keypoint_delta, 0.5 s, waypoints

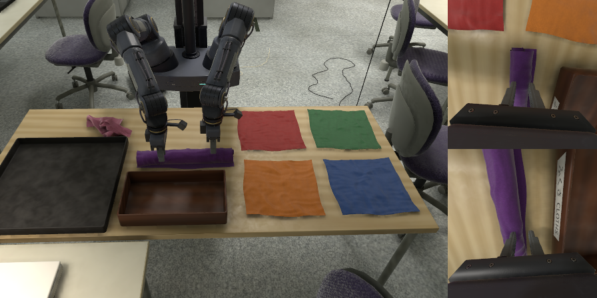R -215 870 927, 0 100 1, 3 1 -100, 26. L -30 855 956, 0 100 0, 4 0 -100, 26. Base. Camera 927, 1 67 74, 100 -1 0

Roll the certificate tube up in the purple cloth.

R500502500499500500499499500 L511516533501501502501501502 B500500500
